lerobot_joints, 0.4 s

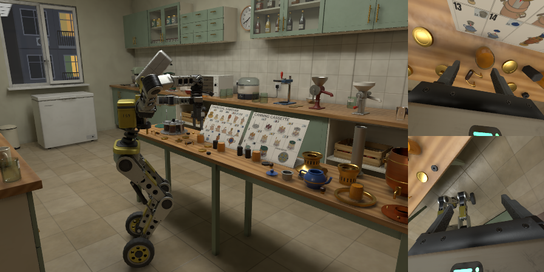R joints -6 123 24 115 126 -89 34, 335 -322 301, 0 0 -100, 0 -100 0, 110. L joints 79 48 -78 105 -96 96 86, 437 201 120, -1 0 -100, 49 -87 0, 71. Torso joints 325. Base. Camera 35 -1954 616, 20 95 -25, 98 -21 -1
{"right_j1.pos": -6.4, "right_j2.pos": 122.6, "right_j3.pos": 23.8, "right_j4.pos": 115.4, "right_j5.pos": 125.7, "right_j6.pos": -89.1, "right_j7.pos": 33.9, "right_grip.pos": 100, "left_j1.pos": 79.0, "left_j2.pos": 47.6, "left_j3.pos": -77.8, "left_j4.pos": 104.8, "left_j5.pos": -95.8, "left_j6.pos": 95.9, "left_j7.pos": 85.5, "left_grip.pos": 65, "t1.pos": 324.7, "forward.pos": 0.0, "left.pos": 0.0, "turn_left.pos": 0.0}

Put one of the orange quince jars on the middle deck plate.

{"right_j1.pos": -6.4, "right_j2.pos": 122.5, "right_j3.pos": 23.8, "right_j4.pos": 115.4, "right_j5.pos": 125.7, "right_j6.pos": -89.1, "right_j7.pos": 33.9, "right_grip.pos": 100, "left_j1.pos": 78.2, "left_j2.pos": 42.3, "left_j3.pos": -78.7, "left_j4.pos": 100.1, "left_j5.pos": -97.9, "left_j6.pos": 94.5, "left_j7.pos": 85.9, "left_grip.pos": 65, "t1.pos": 324.8, "forward.pos": 0.0, "left.pos": 0.0, "turn_left.pos": 0.0}
